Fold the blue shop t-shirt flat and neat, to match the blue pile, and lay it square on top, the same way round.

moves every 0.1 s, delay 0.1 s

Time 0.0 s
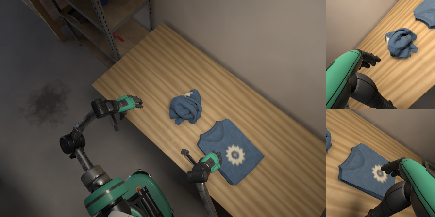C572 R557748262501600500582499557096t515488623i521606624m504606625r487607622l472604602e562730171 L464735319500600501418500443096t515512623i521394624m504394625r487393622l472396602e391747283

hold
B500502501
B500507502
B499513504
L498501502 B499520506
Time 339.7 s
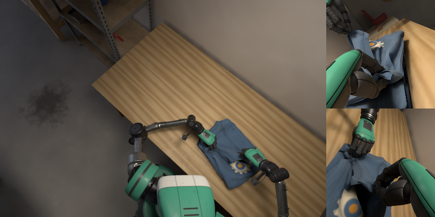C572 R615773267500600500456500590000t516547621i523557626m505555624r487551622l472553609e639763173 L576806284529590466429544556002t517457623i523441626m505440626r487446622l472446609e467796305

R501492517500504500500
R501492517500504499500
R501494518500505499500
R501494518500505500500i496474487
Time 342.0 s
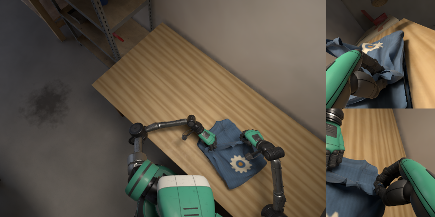C572 R616770290501600496473504596000t517547621i523557626m505555624r487551622l472553609e637760196 L576806284529590466429544556002t517457623i523441626m505440626r487446622l472446609e467796305

R500507517498503499500
R500508516498503499500
R500509516498504499500
R500509516498504499500
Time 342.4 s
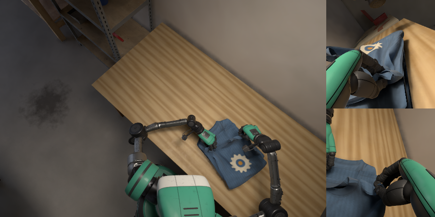C572 R616773297502600493477507597000t517547621i523557626m505556624r487551622l472553609e635760203 L576806284529590466429544556002t517457623i523441626m505440626r487446622l472446609e467796305

R499509516498503499500
R499509516498503499500
R500510515497503499500
R500510515497503499500e493496514
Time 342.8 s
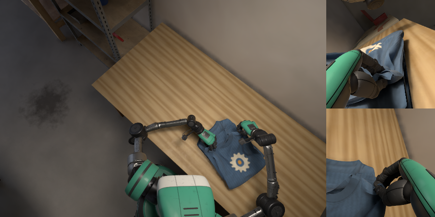C572 R616777304502599489482511598000t517547621i523557626m505556624r487551622l472553609e633760209 L576806284529590466429544556002t517457623i523441626m505440626r487446622l472446609e467796305

R500510515497503499500
R500511515497503499500
R500513514497503499500
R499513514497503498500
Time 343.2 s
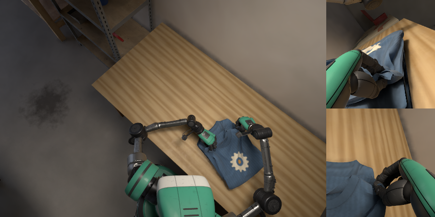C572 R616781310503599484486516598000t517547621i523557626m505556624r487551622l472553609e630759215 L576806284529590466429544556002t517457623i523441626m505440626r487446622l472446609e467796305

R499513514497503498500
R499513514497503499500
R500514513497503499500
R500515512497503499500
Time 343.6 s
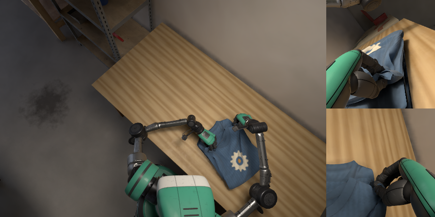C572 R616787315504598479491521597000t517547621i523557626m505556624r487551622l472553609e626759221 L576806284529590466429544556002t517457623i523441626m505440626r487446622l472446609e467796305

R499515512497503498500
R498515511497503498500
R498514510497503498500
R498515509496502499500
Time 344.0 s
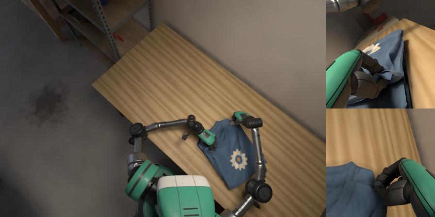C572 R615793319505597475495526597000t517547621i523557626m505556624r487551622l472553609e622760226 L576806284529590466429544556002t517457623i523441626m505440626r487446622l472446609e467796305

R498516509496502499500
R498516509496502498500
R498515508497502498500
R498513506497502498500
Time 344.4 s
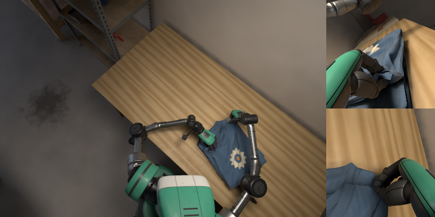C572 R615799323506595469499531595000t517547621i523557626m505556624r487551622l472553609e616761232 L576806284529590466429544556002t517457623i523441626m505440626r487446622l472446609e467796305

R499510504
R499507503
R500504502499500500500
hold
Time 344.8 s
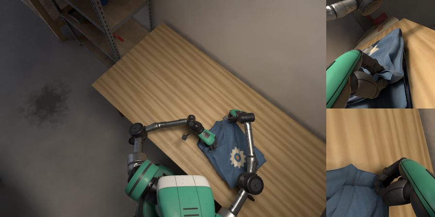C572 R614803324506594467500534594000t517547621i523557626m505556624r487551622l472553609e613762235 L576806284529590466429544556002t517457623i523441626m505440626r487446622l472446609e467796305

hold
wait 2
Lt505462475
L499503499501501501500t504466479i497525488m500514494l500499500
L499502500502501502500t501482492i498514494m499508497r500499500l500496500
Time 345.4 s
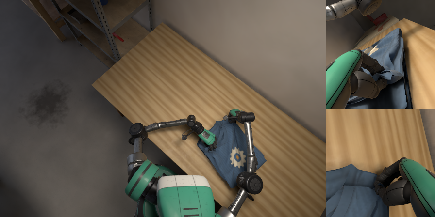C572 R614803324506594466500534594000t517547621i523557626m505556624r487551622l472553609e613762235 L576806284529590466429544556002t517457623i523441626m505440626r487446622l472446609e467796305

L498501501503501503500t499502500i499504498m499503499r500496499l500494500
L498501501503500503500t499508502i500500499m499501500r500495499l500494500
L498500501503500503500t499511501i499497499m500499499r500492499l500493500
L499499501503500503500i499497500m500500499r500496500l500496500
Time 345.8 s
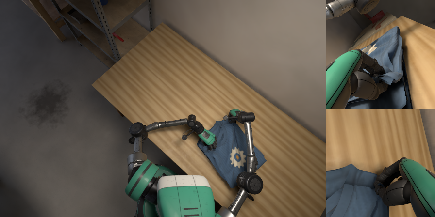C572 R614803324506594466500534594000t517547621i523557626m505556624r487551622l472553609e613762235 L575806285526591469429540558009t516464624i521441625m504439626r487442621l472440609e467795305

L499498501502500503500t499509499i499494500m500497499r500495501l500494500
L499498501502500502500t500503500l500497500
L499498501503500502500t500503500i500492500m500494499r500495500l500495500
L499498501503500502500m500495500r500497500
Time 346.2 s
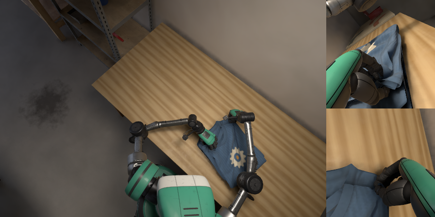C572 R614803324506594466500534594000t517547621i523557626m505556624r487551622l472553609e613762235 L575806285523593472428536559022t515472624i520436625m504436625r487436622l472434609e468793306

L499498501i501495501
Lm500501501
Lt500495499i501500500m500501500r500502500l500502500
Lt501488498i500505499m500502500
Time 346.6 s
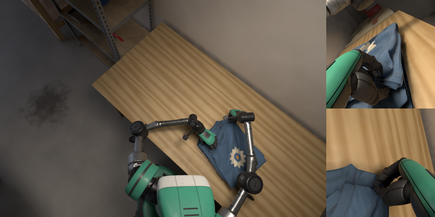C572 R614803324506594466500534594000t517547621i523557626m505556624r487551622l472553609e613762235 L574805286522594474427533560027t515473624i521430626m504432625r487433622l472431609e468792307

Lt502483496i499508498m500503499
Lt501488497r500501500l500501500
L499499501501500501500t500496499r500502500l500502500
L497498503502500503500t499503501i500500501r500503500l500503500
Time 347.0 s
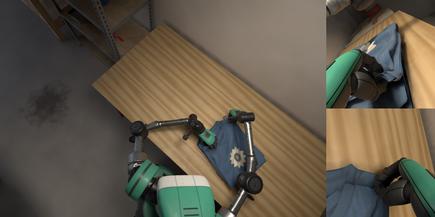C572 R614803324506594466500534594000t517547621i523557626m505556624r487551622l472553609e613762235 L574805286522594474427533560007t516458621i520437624m504435625r487436622l472434609e468792307

L495497505504500504500t500505502i500499501
L493497508506500505500t500505502
L492497509508500506500r500501500l500501500
L491497511508500507500t500502501i500499500m500500501r500501500l500501500
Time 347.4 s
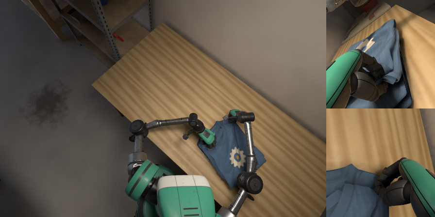C572 R614803324506594466500534594000t517547621i523557626m505556624r487551622l472553609e613762235 L572804289516597481425525561013t516463623i521436625m504435624r487438622l472436609e468790308

L490498512506501505500t500502500r500501500
L489499513504501504500r500501500l500501500
L488499514503500503500t499508501i500498501m500499500r500494500l500494500
L489499513503500503500
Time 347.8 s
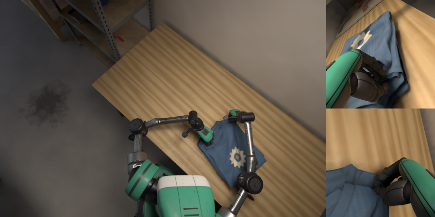C572 R614803324506594466500534594000t517547621i523557626m505556624r487551622l472553609e613762235 L567804294509599488424514564016t516465623i521435625m504435625r487439622l472437609e468786309

L493500508
L497500503501500501500
hold
hold
hold
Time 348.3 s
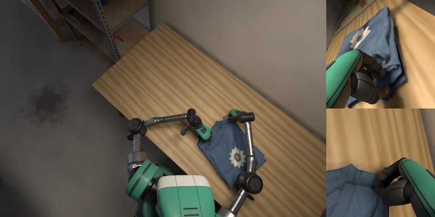C572 R614803324506594466500534594000t517547621i523557626m505556624r487551622l472553609e613762235 L565804297507599491424511564024t514472625i521433626m504434625r487433622l472431609e466785310

L500496499t501503500i500498500m500497500r500498500l500498500
L501492497502501501500t501502500i500499500m500498500r500499500l500499500
L502488494503502502500t500505500i500496500m500496500r500496500l500496500
L503486492504502502500t500502500i500499500m500499500r500499500l500498500
L505487490504502502500t500504500i500496500m500496500r500496500l500496500
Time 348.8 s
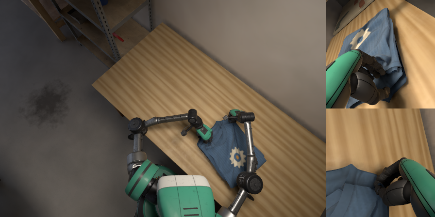C572 R614803324506594466500534594000t517547621i523557626m505556624r487551622l472553609e613762235 L565801296505600493424509565028t515475625i521431626m504431625r487431622l472429609e468784310

L507489487504502503500
L510492484503502503500
L512494482
L513497481501502501500
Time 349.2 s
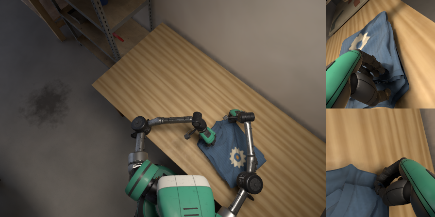C572 R614803324506594466500534594000t517547621i523557626m505556624r487551622l472553609e613762235 L568797291502600498426502567036t515478625i521428626m504428625r487428622l472426609e474781311

L512498482501502501500
L511501485
L509505489501501500500
L506511492
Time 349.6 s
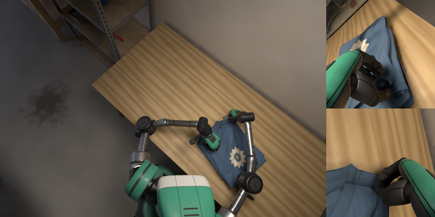C572 R614803324506594466500534594000t517547621i523557626m505556624r487551622l472553609e613762235 L573796284500600500427500569036t515478625i521428626m504427625r487427622l472426609e481781311

L504515494
L502514497
L501511498
L500506499
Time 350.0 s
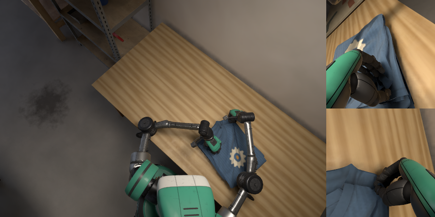C572 R614803324506594466500534594000t517547621i523557626m505556624r487551622l472553609e613762235 L575801282500600500428500569036t515478625i521428626m504427625r487427622l472426609e482783310

hold
hold
hold
L499500501t500498500i500502500m500502500r500502500l501502500
L498500502t500496500i500505500m500503500r500503500l501503500
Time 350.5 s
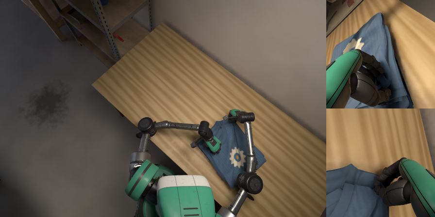C572 R614803324506594466500534594000t517547621i523557626m505556624r487551622l472553609e613762235 L575803282500600500428500569036t515478625i521428626m504427625r487427622l472426609e482784310

L497500503t500495499i500504499m500501500r500507500l500506500
L497500503t501486497i500508498m500503499r500506500l500506500
L497499502t500497500i500503500m500505500r500503500l500503500
L498499502t501491498i500506499m500503499r500503500l500503500
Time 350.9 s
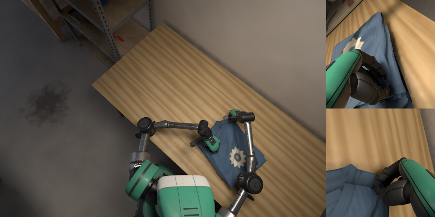C572 R614803324506594466500534594000t517547621i523557626m505556624r487551622l472553609e613762235 L574803283500600500428500569022t516469623i521435625m504431625r487434622l472432609e480784310

L498500502t502477492i500514496m500507498r500504500l500504500
L497500503t505462480i499523491m501512495r500505500l500505500
L497500503t504467481i499520491m501512496
L497499503t504472483i500520492r500503500l500503500
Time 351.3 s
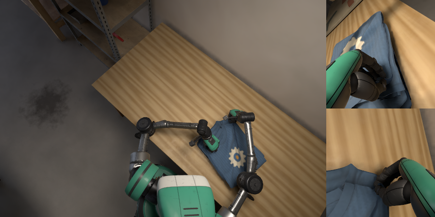C572 R614803324506594466500534594000t517547621i523557626m505556624r487551622l472553609e613762235 L573803284500600500428500569002t516457620i520441623m504438623r487438622l472437609e479784310

L497500503t505471483i501521492m500509498r500503500l500503500
L497500502i499522491m500510497r500503500l500503500
L497500502t505471483m500512496r500504500l500503500e496496501
L498499502i495519492m501514495r500504500l500504500
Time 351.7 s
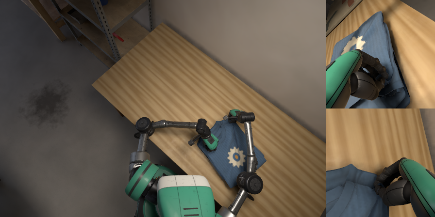C572 R614803324506594466500534594000t517547621i523557626m505556624r487551622l472553609e613762235 L572803285500600500428500569000t514452618i523445623m504437625r487441622l472440609e478784310

L498499503i497521491
L497501503t509473483i499522490m501515494r500503499l500503500
Lt510472483i500523489m501515494r500503499l500502500
Lt509472482r500503499l500502500
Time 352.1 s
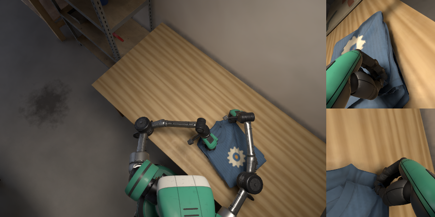C572 R614804324506594466500534594000t517547621i523557626m505556624r487551622l472553609e613762235 L571803286500600500428500569000t512451619i522446624m504438626r487444622l472444610e477783311

Lt509472482m501516493r500503500
Li498522489
hold
R500498500 L500498500499499500500
R500496501 L499496501498499499500t509472482m500517493
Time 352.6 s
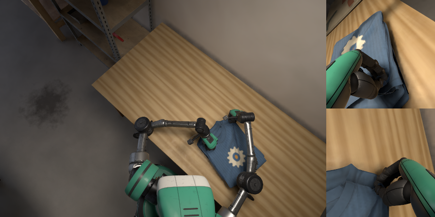C572 R614803324506594466500534594000t517547621i523557626m505556624r487551622l472553609e613762235 L571803286500600500428500569000t511451619i522448624m505437626r487447622l472446609e477783311

R500494502 L498495501497499498500l500501500
R499493502 L498494502497499497500r501501499
R499493502 L498493502496499496500t510473483i498515492m500518492r501502499
R500493503 L498493503495499496500t508478486
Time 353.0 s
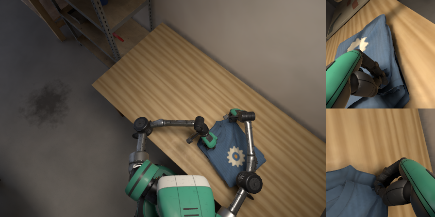C572 R614801325506594466500534594000t517547621i523557626m505556624r487551622l472553609e612761236 L571801286503600496427505568000t512444616i521458619m504437627r488448622l472446609e475783311

R500494503 L497495503495499496500m501519492l500501500
R499496504 L497497503495498496500t509478485i499511494r500501500
R499498504 L497498502495498496500
R498499504 L496500503494499496500m503520491r500501500l501501500
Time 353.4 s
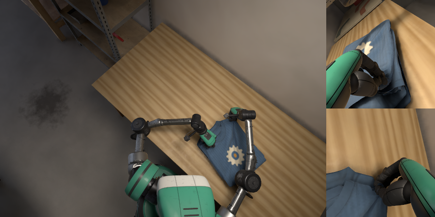C572 R614799327506594466500534594000t517547621i523557626m505556624r487551622l472553609e610759238 L570799287510599489426515566000t511444617i520458620m502437627r488449621l472447609e472785310

R498501504 L496501503494499496500t509477484r500501500
R498504505499500499500 L496503504495498496500i499511494
R499506505 L496506504495498496500
R498507505499500499500 L496507504495499496500
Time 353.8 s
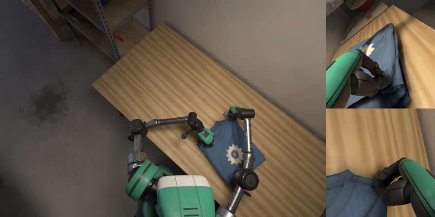C572 R613800328507593465500535594000t517547621i523557626m505556624r487551622l472553609e607759240 L569800288516597481426524563000t513444617i520457621m505437628r488450621l473448610e467787309

R498508505 L495508504495499496500i499512493
R497508505499500500500 L496508504496499497500
R498507504 L497507503497499498500
R499505503 L498505502498500499500
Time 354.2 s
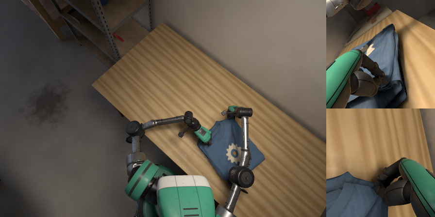C572 R612804330507593463501537593000t517547621i523557626m505556624r487551622l472553609e602759242 L567803290521595475427532560000t512444617i520457621m505436628r488450621l473448610e463791307

L499503501499500499500
hold
hold
hold
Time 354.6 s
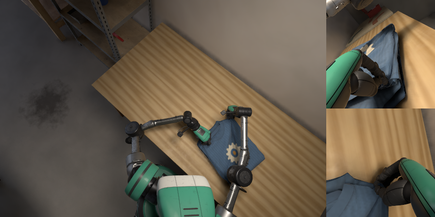C572 R612805331507593464501536593000t517547621i523557626m505556624r487551622l472553609e600759243 L567804290522594474427534559000t512444617i520457621m506436628r488450621l473448610e462792306

Rt504531481i496476489m500489495 L499500500t507481487i499510494m499519491
R499499501t501515492i497486494m499495497r500504500l500503500 L498499501501500501500t505495498i500500499m499514494r500496500l499496500
R499498501t499496501i498497498m499501500r500507500l500506500 L498498501502500502500t503514506i501489504m499507497r500492500l499492500
R499497501501500500500t499489503i498500500m500503501r500507500 Lt503520507i501485505m501505497r500492500l499492500
R500498501t499485503i499502499m500505501r500507500l500507500 L499498500501500501500t504526508i501485505m501503497r500493500l501493500
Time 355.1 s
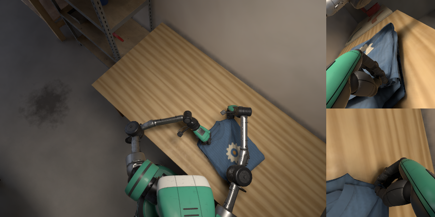C572 R612804331507593464501536593000t516545622i522558626m504556625r487556622l472557609e599759244 L566803291521595476426531560000t511446618i521454621m503437628r488445621l472443609e462791306

R500499501501500500500t499487503i499503500r500504500 L499498501501500501500t506527508i501487504m501505497r500497500l501497500
R499498501t499492501i500505500m500504500r500504500l500505500 L498498501502500502500t506523505i500488502m500500498r500495500l500495500
R500498501501500500500t500498500i500503500m500502500 L498498501t501504500m500501498r500498500l500498500
R500498501t500498499i500504500m500503500r500504500l500504500 L498498501502500501500t499499499i499492500m500497499r500495500l500495500
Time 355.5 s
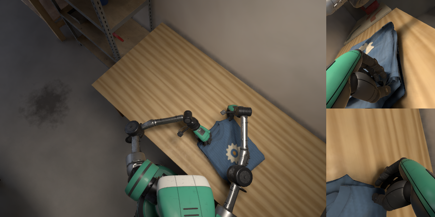C572 R612804332507593465501535594016t515530625i521561625m504561625r487562622l472563609e600759244 L566803291519596477426529560020t517474626i521440625m504439625r488439621l472437609e462790307

R500498500501500501500 Li499493500m500497499l500497500
Rt500499500m500502500 L499499500501500501500m500497500
R500499500 Lt499499500i500496501
Li500498501
